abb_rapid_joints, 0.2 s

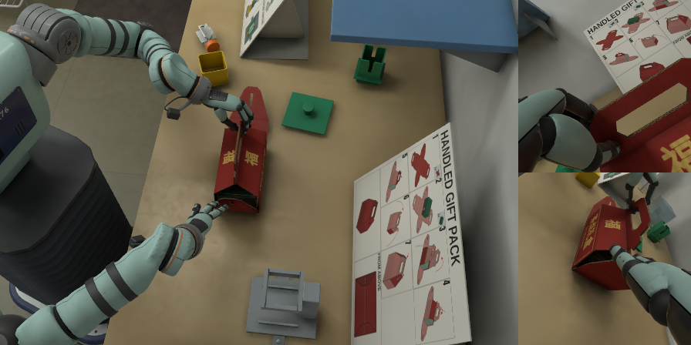R joints 78 30 -59 82 110 -74 -8, 509 51 108, 0 0 -100, 2 100 0, 22, tips 47 87 62, 22 119 82, 4 126 90. L joints 7 48 1 139 42 -95 91, 457 320 126, 41 -11 -91, -85 -42 -33, 0, tips 13 -37 103, 18 -48 104, 4 -48 104. Torso joints 216. Base. Camera 820 -264 1090, -24 45 -86, 89 45 -2
T_ROB_R: MoveAbsJ [78.2,29.8,-58.9,81.9,110.3,-74.3,-7.8], vmax, fine, tool0;
T_ROB_R: g_MoveTo 22.3;
T_ROB_R: Set_thumb [47.2,87.4,61.9];
T_ROB_R: Set_index [22.1,119.0,82.5];
T_ROB_R: Set_middle [3.7,125.6,89.7];
T_ROB_L: MoveAbsJ [7.4,47.6,0.6,139.2,42.5,-94.7,91.3], vmax, fine, tool0;
T_ROB_L: g_MoveTo 0.0;
T_ROB_L: Set_thumb [13.2,-37.0,102.8];
T_ROB_L: Set_index [18.3,-48.0,103.7];
T_ROB_L: Set_middle [3.6,-48.3,103.9];
Set_torso [216.0];
Set_base [0.0,0.0,0.0];

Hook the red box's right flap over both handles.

T_ROB_R: MoveAbsJ [78.6,29.2,-59.2,82.3,109.7,-74.0,-6.7], vmax, fine, tool0;
T_ROB_R: g_MoveTo 22.5;
T_ROB_R: Set_thumb [46.5,87.3,62.2];
T_ROB_R: Set_index [22.1,119.3,83.0];
T_ROB_R: Set_middle [3.7,128.6,85.8];
T_ROB_L: MoveAbsJ [7.3,47.4,0.3,138.9,42.1,-94.4,91.2], vmax, fine, tool0;
T_ROB_L: Set_thumb [16.1,-53.1,95.7];
T_ROB_L: Set_index [17.1,-34.1,97.7];
T_ROB_L: Set_middle [3.8,-37.4,98.9];
